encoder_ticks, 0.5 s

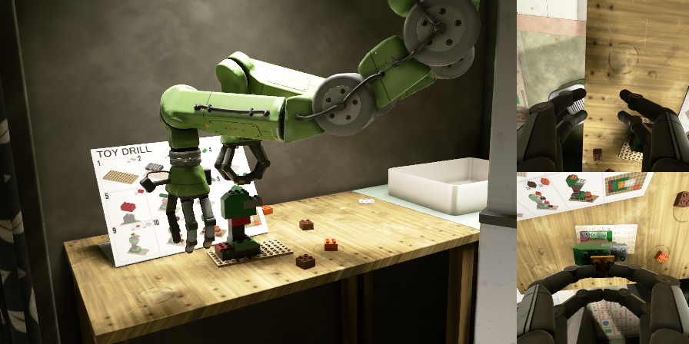R joints -35 8 44 55 130 140 -78, 458 88 186, -6 3 -100, -49 -87 0, 16, tips 18 -16 131, 18 17 131, -18 6 130, -18 -6 130. L joints 17 -33 74 54 141 117 -76, 421 301 120, 0 0 -100, 94 -35 0, 48, tips 18 31 146, 18 -32 147, -18 -32 147, -18 32 146. Torso joints 838. Base. Camera -233 901 427, 61 -77 -20, -79 -62 -4
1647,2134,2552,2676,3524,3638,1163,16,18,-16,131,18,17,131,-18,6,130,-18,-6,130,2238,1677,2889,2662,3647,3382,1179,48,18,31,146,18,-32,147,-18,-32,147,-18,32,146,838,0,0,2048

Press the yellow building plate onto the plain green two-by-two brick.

1648,2145,2525,2682,3548,3606,1186,2,18,-13,129,18,12,128,-18,4,128,-18,-4,129,2238,1677,2889,2662,3648,3382,1178,48,18,31,146,18,-32,147,-18,-31,146,-18,32,146,839,0,0,2048
